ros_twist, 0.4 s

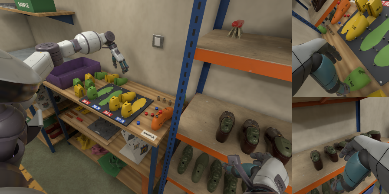R 689 -281 1082, 39 58 -72, 90 -38 19, 79, tips 21 8 153, 30 108 155, 6 108 154. L 729 741 998, 14 16 -98, -32 94 11, 82, tips 21 -7 154, 30 -109 155, 6 -110 154. Base. Camera 268 -335 1514, 47 68 -57, 84 -54 4

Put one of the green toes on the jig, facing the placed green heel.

right_twist: {linear: {x: 0.000, y: 0.000, z: 0.000}, angular: {x: 0.00, y: 0.00, z: 0.00}}
right_gripper: {position: 0.080}
right_thumb: {thumb_x: 0.000, thumb_y: 0.000, thumb_z: 0.000}
right_index: {index_x: 0.000, index_y: 0.000, index_z: 0.000}
right_middle: {middle_x: 0.000, middle_y: 0.000, middle_z: 0.000}
left_twist: {linear: {x: 0.009, y: 0.026, z: -0.056}, angular: {x: 0.03, y: -0.02, z: 0.09}}
left_gripper: {position: 0.083}
left_thumb: {thumb_x: 0.000, thumb_y: 0.000, thumb_z: 0.000}
left_index: {index_x: 0.000, index_y: 0.000, index_z: 0.000}
left_middle: {middle_x: 0.000, middle_y: 0.000, middle_z: 0.000}
cmd_vel: {linear: {x: 0.000, y: 0.000}, angular: {z: 0.000}}
